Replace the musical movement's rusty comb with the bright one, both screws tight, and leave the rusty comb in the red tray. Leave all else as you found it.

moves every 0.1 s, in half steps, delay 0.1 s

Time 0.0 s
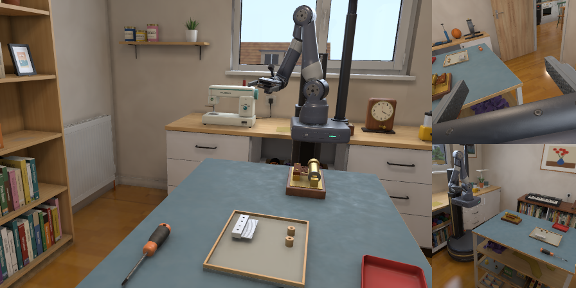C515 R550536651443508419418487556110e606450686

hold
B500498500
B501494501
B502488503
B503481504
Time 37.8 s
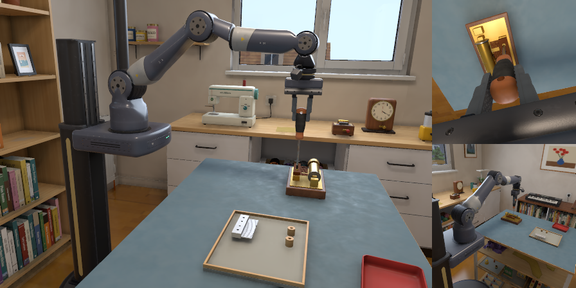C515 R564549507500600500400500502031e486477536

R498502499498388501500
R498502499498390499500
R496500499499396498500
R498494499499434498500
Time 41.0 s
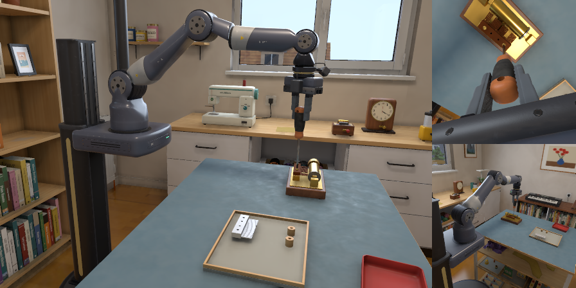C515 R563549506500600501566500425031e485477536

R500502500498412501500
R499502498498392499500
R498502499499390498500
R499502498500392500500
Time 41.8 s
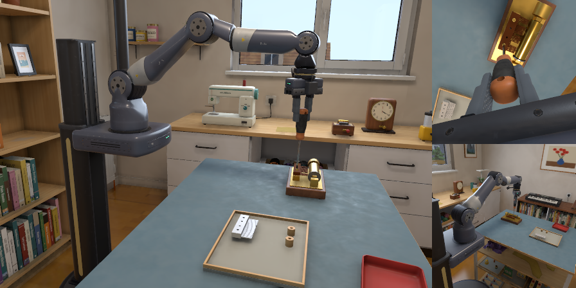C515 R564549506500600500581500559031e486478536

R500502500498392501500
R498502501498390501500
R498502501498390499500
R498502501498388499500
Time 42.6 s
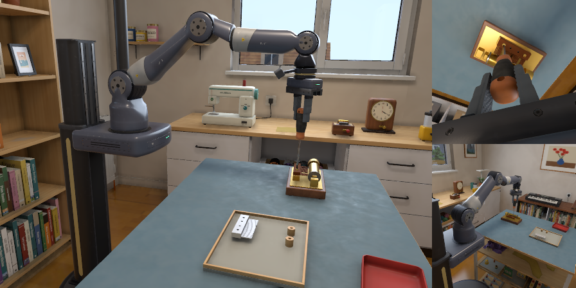C515 R564549507500600500434500575031e486478536

R496502501498390499500
R496502501498390499500
R498502499498390499500
R498502499498390499500
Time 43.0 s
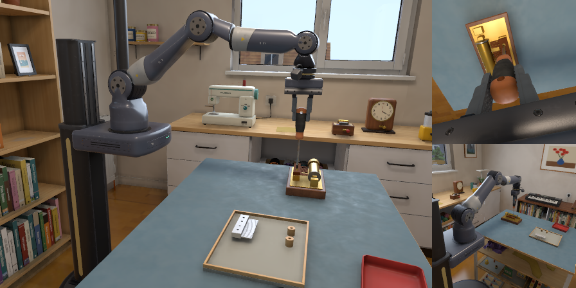C515 R564549507500600500400500502031e486477536

R498502499498390499500
R496502499498390499500
R498502499499396498500
R498502499499436498500
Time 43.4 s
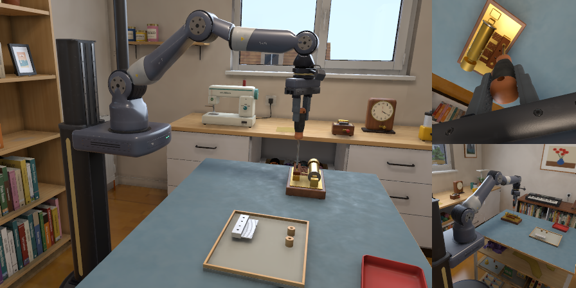C515 R564549507500600500431500428031e485477536

hold
hold
R498502501500500500500
hold
hold
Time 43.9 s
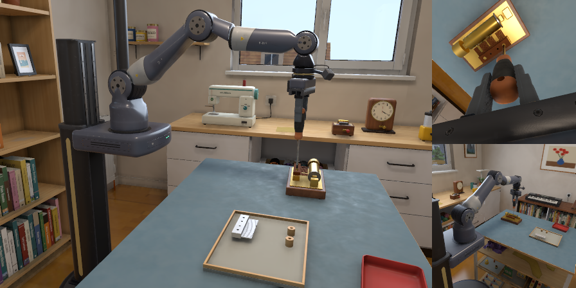C515 R564549507500600500446500416031e485477536

R498494501
R498488501500508500500
R498488501500548500500
R498492501500588500500
R500496500500606500500
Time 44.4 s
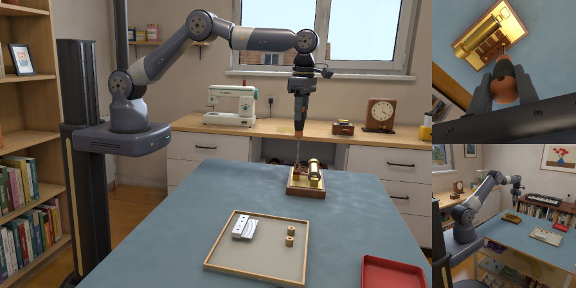C515 R564548507500600500427500432031e485476536

R500498500500608500500
R500500500502610499500
R500498500502610499500
R499498498500610500500
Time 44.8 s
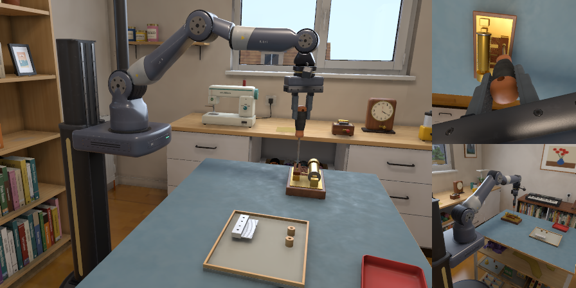C515 R564548507500600500400500507031e486477536

R498498499500610500500
R498498501502610499500
R498498499502608501500
R499498498502610501500
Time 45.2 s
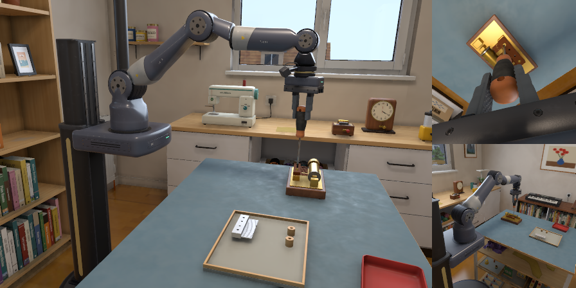C515 R564548507500600500438500578031e486477536

R499498498500610500500
R498498499500610500500
R496498499502610499500
R496498499502610499500
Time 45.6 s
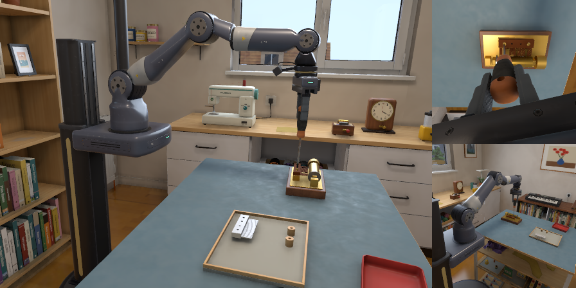C515 R565548506500600500517500599031e486478536

R496498499500608500500
R498498499501610502500
R498498499502610499500
R496498499502608499500
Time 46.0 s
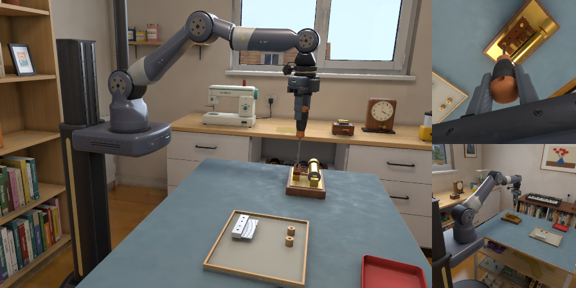C515 R564548506499600500584501554031e486478536

R494498500502610499500
R496498499500610500500
R496498501500610500500
R497498503500610500500
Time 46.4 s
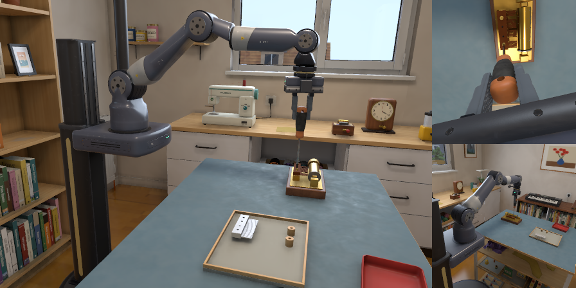C515 R564548506500600500597500475031e485477536

R496498501502602499500
R498504501502562499500
R498510499500514500500
R498508499498458501500
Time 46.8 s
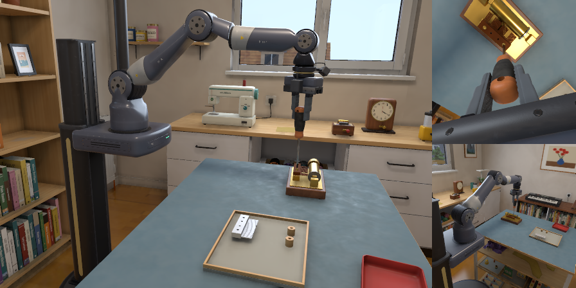C515 R564549506500600501567500425031e485477536

R499502498498414501500
R499502498500394500500
R499502498499390498500
R498502501498390499500
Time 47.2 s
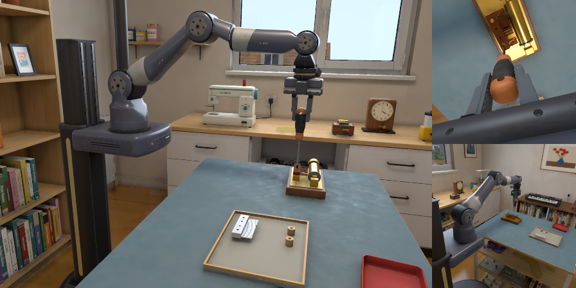C515 R564549506500600501598500480031e486477536

R500502500498390499500
R500502500498390501500
R500502500498390501500
R498502501498390499500
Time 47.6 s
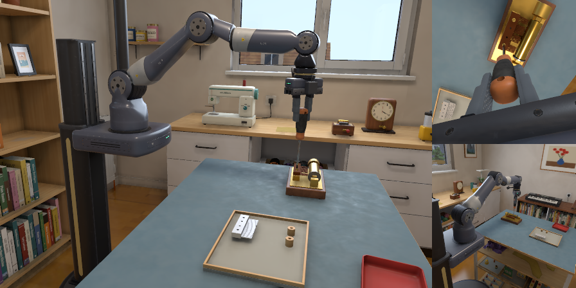C515 R564549506500600500581500559031e486478536

R498502501498390499500
R498502501498390501500
R498502501498390501500
R498502501498390499500
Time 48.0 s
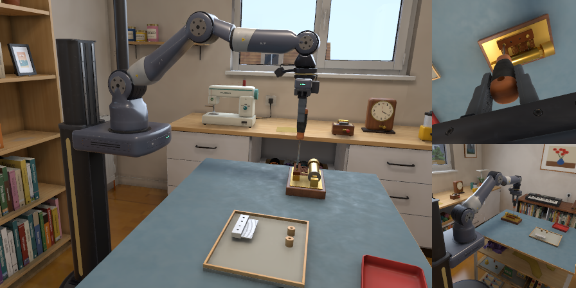C515 R564549506500600500511500599031e486478536

R498502501498388499500
R498502501498390499500
R498502501498390499500
R498502501498390499500
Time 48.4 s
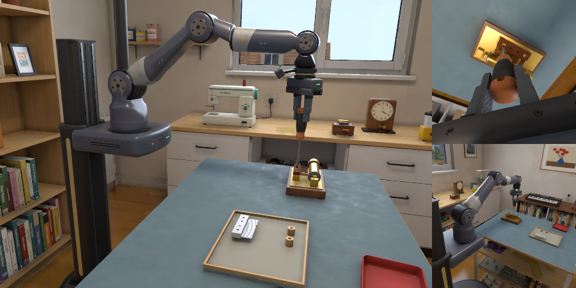C515 R564549507500600500434500575031e486478536

R496502501498390499500
R496502501498390499500
R496502499498390499500
R498502499498390499500
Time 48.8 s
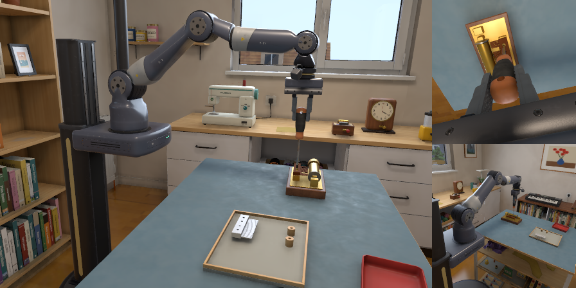C515 R564549507500600500400500502031e486477536

R498502499498390499500
R498502499498390499500
R498500499499396498500
R498494499499436498500
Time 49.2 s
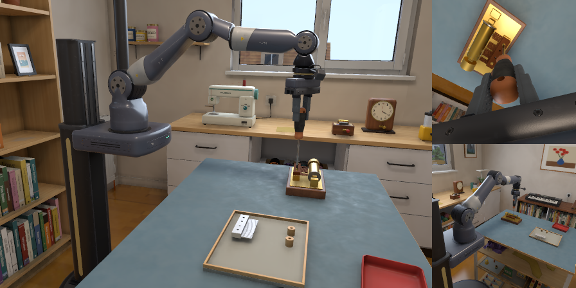C515 R564549507500600500431500428031e485477536

R498488501499484498500
R498488501499540498500
R498492501500580500500
R498498501501598502500
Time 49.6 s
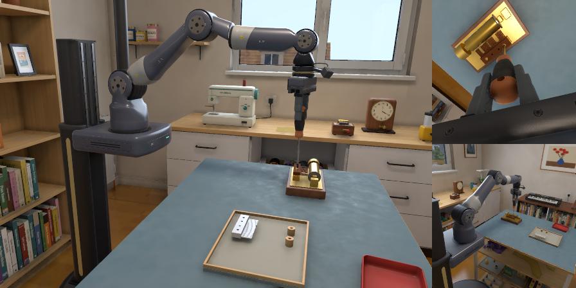C515 R564548507501600500429500430031e485476537

R500498500501600502500
R500498500502600499500
R498498501502600499500
R498498501500600500500
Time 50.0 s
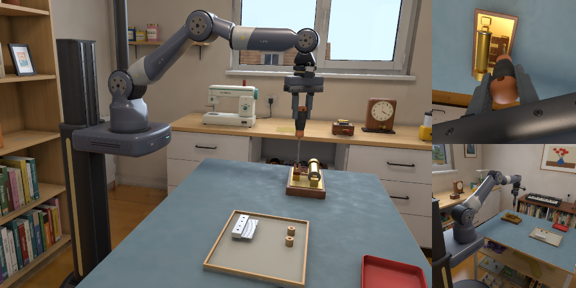C515 R564548507500600500400500498031e485477536

R500498500500600500500
R500498500502600499500
R499498498502602499500
R497498497501602502500
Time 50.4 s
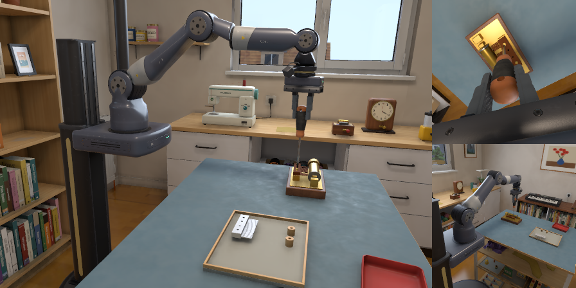C515 R564548507500600500426500567031e486477536

R498498499501600502500
R498498499502598499500
R498498499502598499500
R498498499500602500500
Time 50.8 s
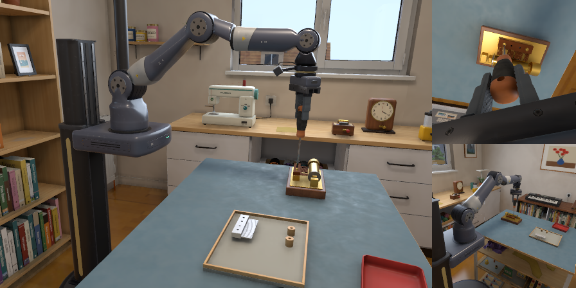C515 R564548506500600500493500600031e486478536

R498498499500600500500
R496498499502600499500
R496498499502594499500
R498498499500558500500
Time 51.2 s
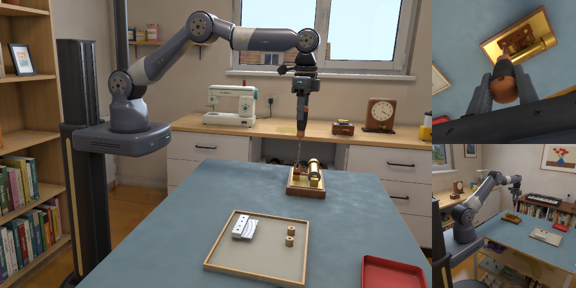C515 R564548506500600500563500578031e486477536

R498498499500520500500
R498498501
hold
R498498501500500500500
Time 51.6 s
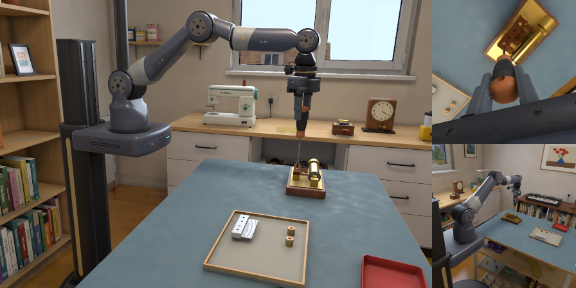C515 R564548506500600500575500566031e486478536

hold
R498502501
R498508501
R498510501500478500500
R498504501500438500500
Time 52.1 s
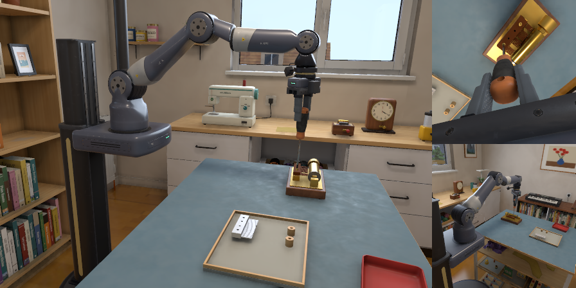C515 R564549506500600500571500570031e486478536

R498502501498410499500
R498502501498400499500
R498502501498398501500
R498502501498400501500
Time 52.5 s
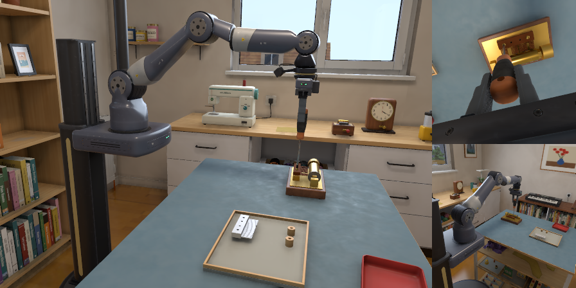C515 R564549506500600500507500600031e486478536

R498502501498398501500
R496502501499400498500
R496502501499400498500
R496502501498398501500
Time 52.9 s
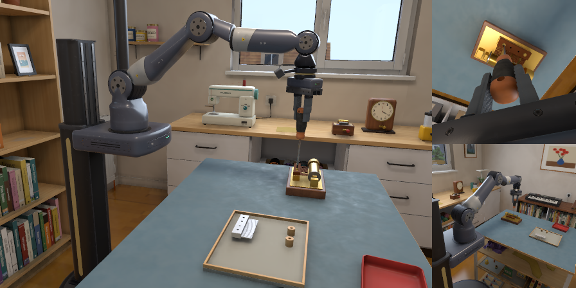C515 R564549507500600500437500577031e486477536

R498502501498398501500
R496502501498400499500
R496502501498400499500
R496502499498398499500
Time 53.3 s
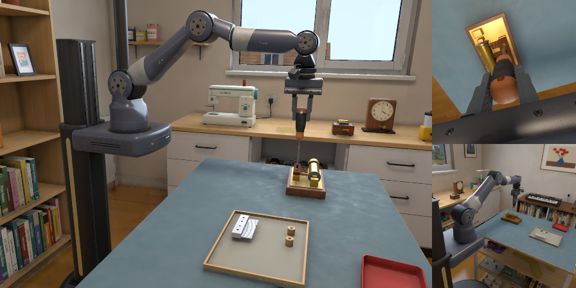C515 R564549507500600500401500512031e486477537

R496502499500400500500
R496502499500398500500
R496502499498400499500
R496502499498400499500
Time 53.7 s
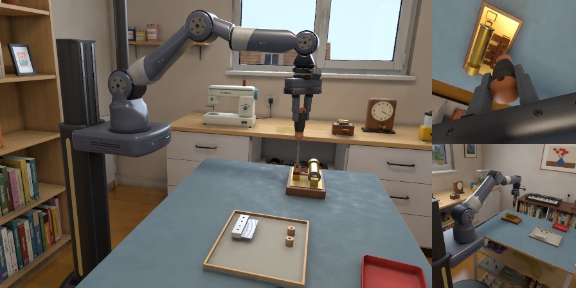C515 R564549507500600500420500440031e485477536

R498502499500422500500
R498502499500464500500
hold
hold
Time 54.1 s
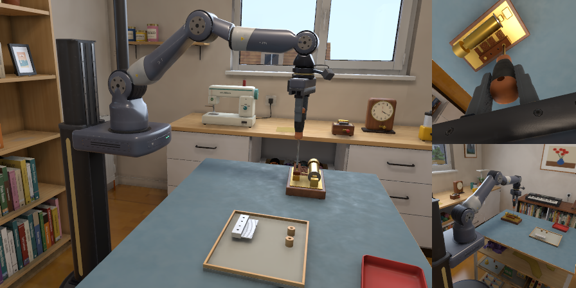C515 R564549507500600500445500416031e485477536

hold
R498490501500508500500
R498480501500518500500
R499478502500532500500
R499486502500546500500
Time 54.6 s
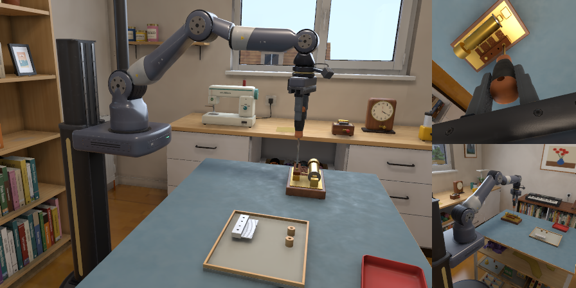C515 R564547507500600500438500422031e485476537

R499492504500562500500
R497494505500574500500
R497494505500588500500
R500496506500598500500
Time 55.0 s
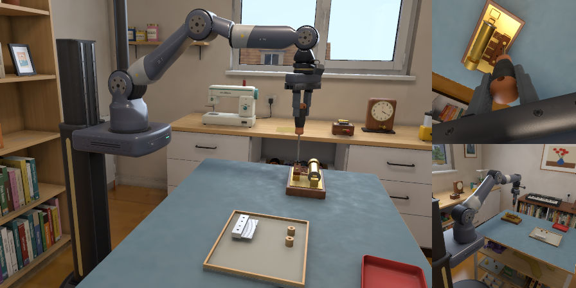C515 R564545508500600500408500462031e485475537

R500498506502602499500
R500498506502604499500
R500496506502604499500
R500496506501604502500
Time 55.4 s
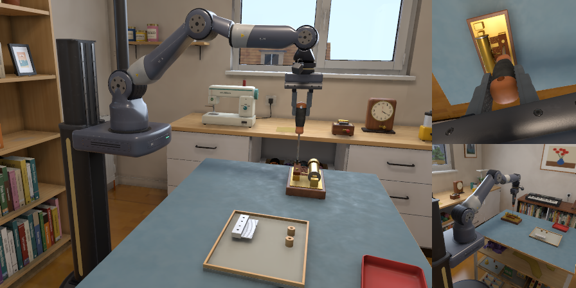C515 R564545509500600500407500537031e485475538

R500498506501604502500
R500498506502602499500
R500496506502602499500
R498496507500604500500
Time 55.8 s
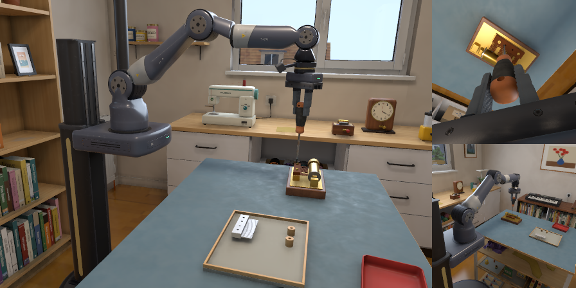C515 R565545510500600500460500592031e485476538

R500498506500604500500
R500498506502602499500
R500498506502604499500
R500498506502604499500
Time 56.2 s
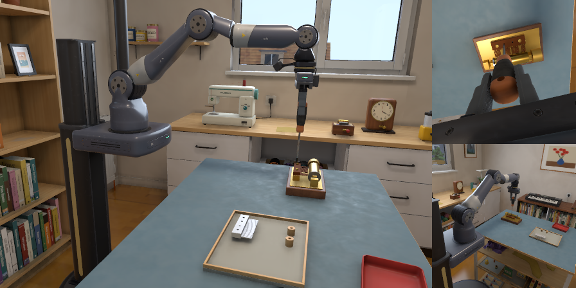C515 R565545512500600500537500593031e485475539

R500496506500604500500
R498496507501602502500
R498496507502602499500
R500498506502604499500
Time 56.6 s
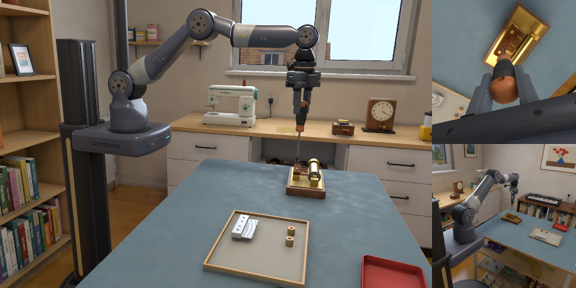C515 R565544514499600500592501540031e486475540

R500496506502604499500
R500498506500604500500
R499496504500602500500
R500496506500602500500
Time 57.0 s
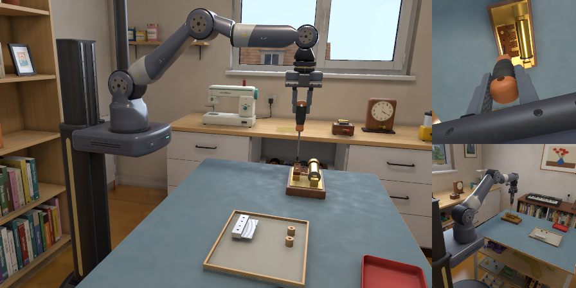C515 R566544515500600500593500463031e486475541

R500496506502604499500
R500498506502604499500
R499498504500596500500
R500496506501586502500
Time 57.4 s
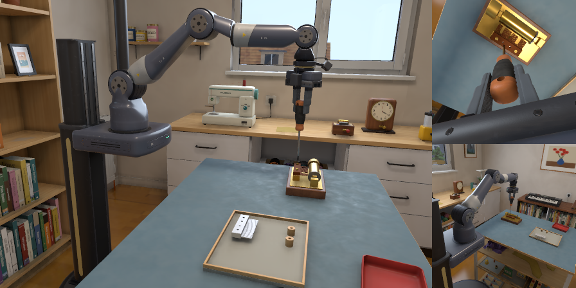C515 R566544516500600500541500409031e486475541

R499496504502568499500
R499498502500548500500
R498498501500526500500
R498498501
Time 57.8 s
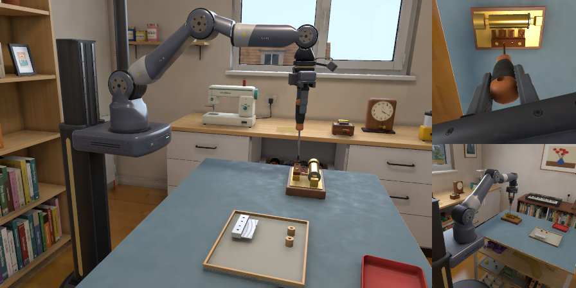C515 R567544517500600500496500400031e486475542

hold
hold
R501506512500500500500
R504514524
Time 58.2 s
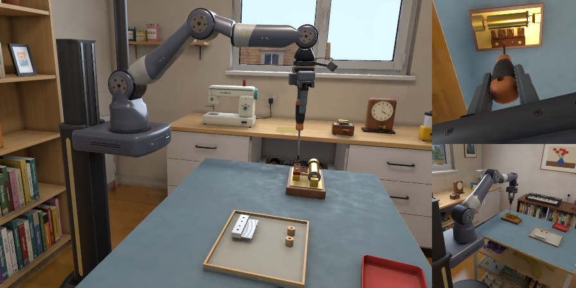C515 R567545518500600500495500400031e486475542

R502518524
R500518516
R500518508
R499514502500494500500
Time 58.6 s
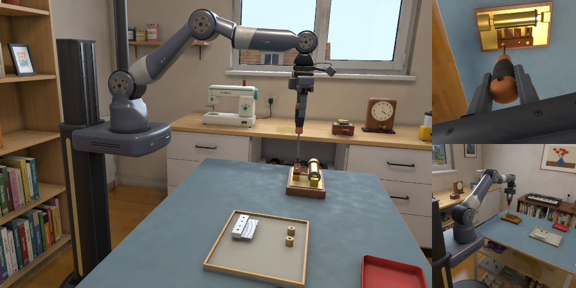C515 R568549522500600500495500400031e487475544

R498508501500458500500
R498504499500418500500
R498504499500400500500
R498504499499396498500
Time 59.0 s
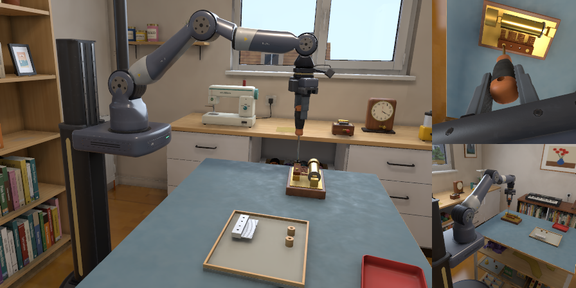C515 R568550522500600500544500410031e487476544

R498504499499394498500
R499504498500396500500
R499504498500396500500
R499504498500396500500
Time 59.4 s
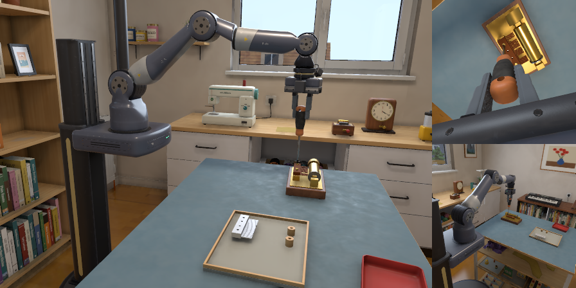C515 R568550521500600500595500467031e487476543

R499502498499396498500
R499502498499396498500
R500502500499396498500
R500502500498396499500
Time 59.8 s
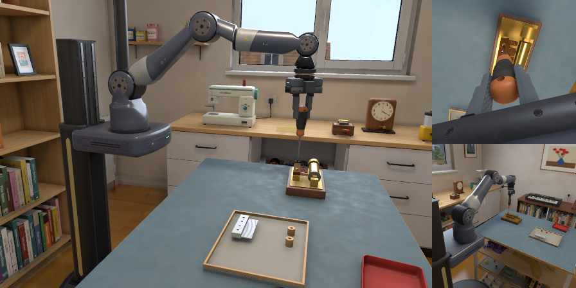C515 R568550521500600501590500544031e488477543

R500502500498396499500
R500502500499396498500
R500502500499396498500
R499502502498396499500
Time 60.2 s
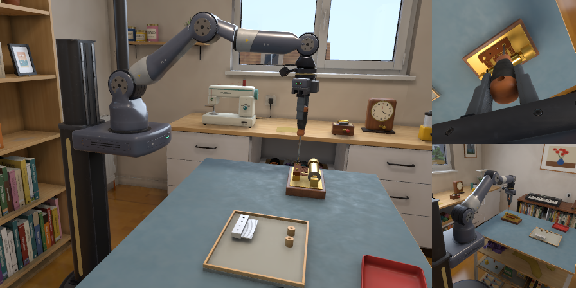C515 R569550521500600500533500594031e488477543

R499502502498396499500
R498502501499394498500
R498502501500396500500
R498502501499398498500
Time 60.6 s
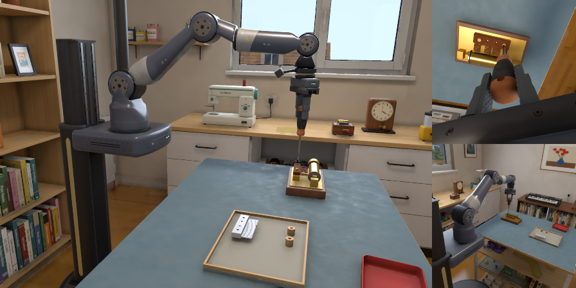C515 R569550522500600500457500590031e488477544

R498502501499396498500
R496502501499396498500
R496502501499396498500
R496502501499396498500
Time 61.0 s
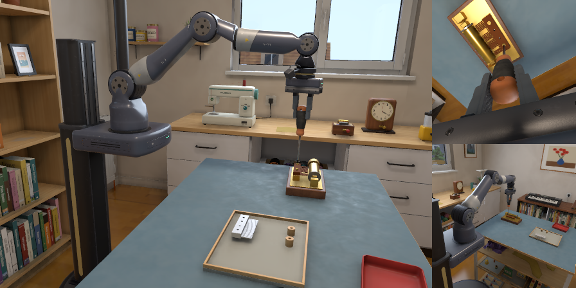C515 R568550522500600500406500534031e488477544

R496502501499398498500
R496502501499396498500
R496502501499396498500
R498502499500396500500
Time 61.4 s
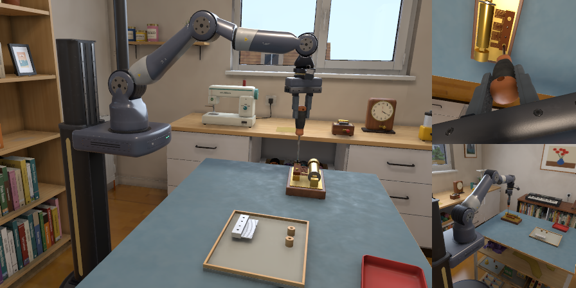C515 R568550522500600500409500458031e487476544

R498502499500394500500
R496502499499402498500
R496502499499440498500
R498502499500478500500
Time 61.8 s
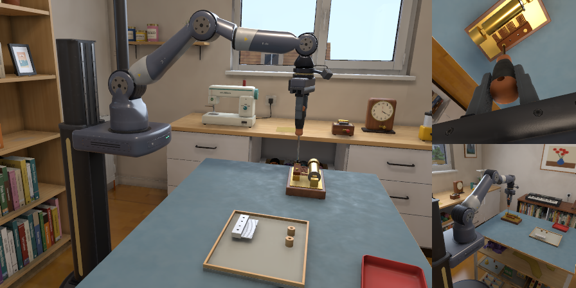C515 R568550522500600500452500412031e487476544

hold
hold
R498494499
R498488499500508500500
R498488501500546500500
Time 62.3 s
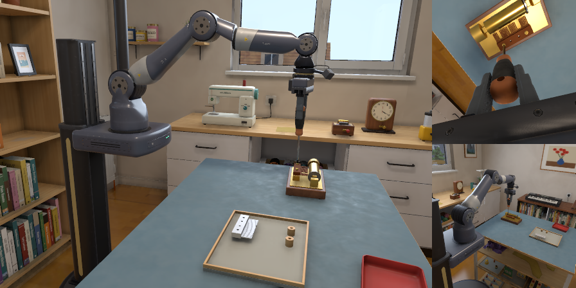C515 R568549522500600500454500411031e487476544

R498494501500588500500
R498498501502606499500
R498498501502608499500
R498496501500608500500
